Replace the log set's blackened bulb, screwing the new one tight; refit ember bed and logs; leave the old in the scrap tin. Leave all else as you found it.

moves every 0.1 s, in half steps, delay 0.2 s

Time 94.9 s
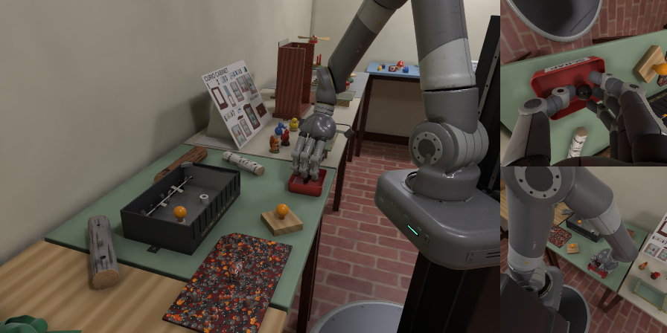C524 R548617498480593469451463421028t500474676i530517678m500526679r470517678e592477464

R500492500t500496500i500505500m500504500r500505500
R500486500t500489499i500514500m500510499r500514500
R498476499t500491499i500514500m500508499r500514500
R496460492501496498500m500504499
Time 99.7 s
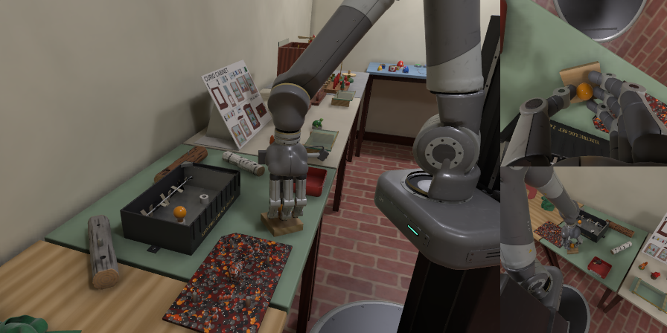C524 R524616445500600500511500401027t500476676i530516678m500526679r470517678e589472440

R500482500
R500470500
R500464500
R500470500
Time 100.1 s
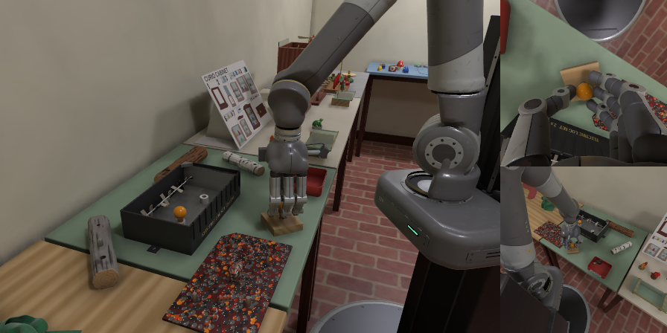C524 R525614445500600500511500401027t500475675i530516678m500526679r470517678e590472439

R500480500
R500490500
R499496502
hold
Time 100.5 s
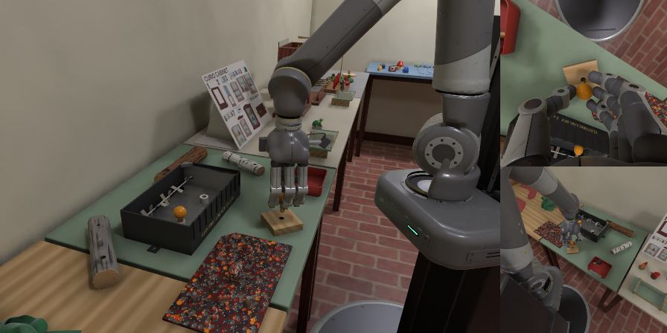C524 R524608445500600500511500401027t500475675i530516678m500526679r470517678e596471436

R500500500
hold
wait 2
R500488500
R497474501502498501500
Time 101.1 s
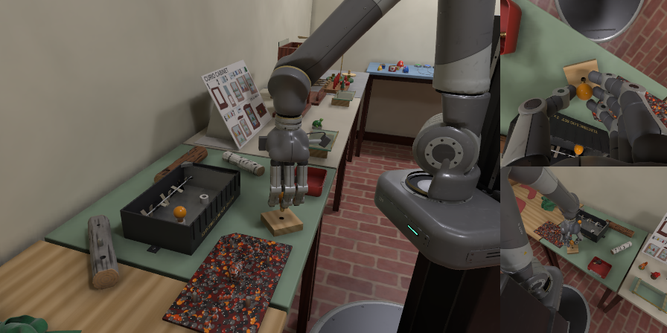C524 R524607445500600500511500401027t500475675i530516678m500526679r470517678e596471436

R490454505502494501500
R477440511500488500500
R458442521498478499500
R441454527499468497500
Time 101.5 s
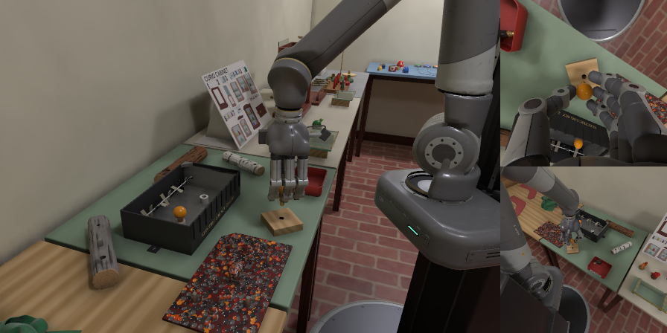C524 R523602446500600500514501401027t500475675i530516678m500526679r470517678e600471434

R431474532501464498500
R429490531500464500500
R431498532500464500500
R433500533502462501500e447516545
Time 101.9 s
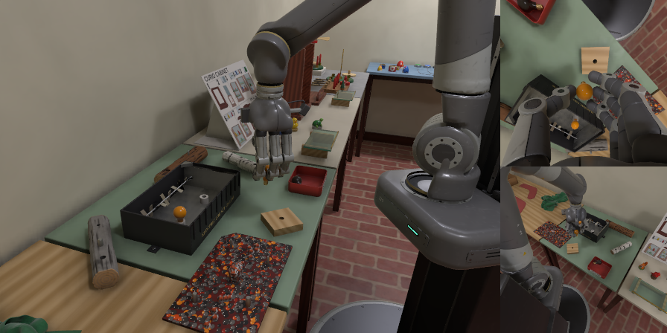C524 R512592451500600500535500406027t500475675i530516678m500526679r470517678e595471437

R433502533501462503500
R431500532499464502500
R431500532499464502500
R431502532502464501500
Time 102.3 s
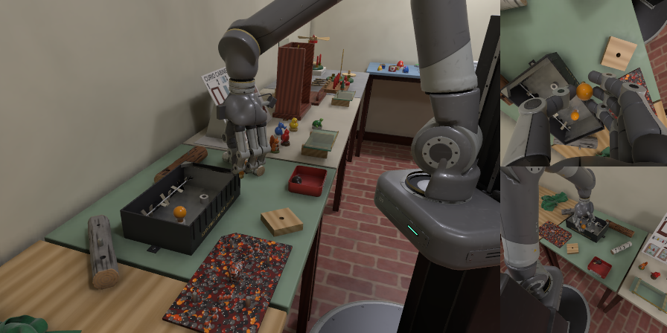C524 R496591458500600500560500420027t500475675i530516678m500526679r470517678e582475447

R433504531502462501500
R434514529499464502500e451536546
R446534525499472502500e457538554
R463550519501480503500e464538553
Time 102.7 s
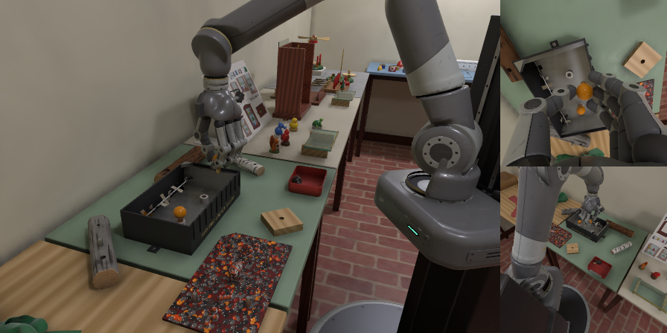C524 R481592465501600500581499441027t500475675i530516678m500526679r470517678e569481455

R482546508501490503500
R496530501
R501514498
hold
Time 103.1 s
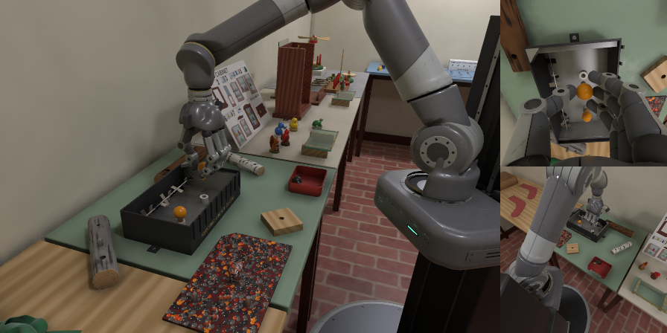C524 R472601470500600500589500455027t500475675i530516678m500526679r470517678e561489466

hold
hold
hold
hold
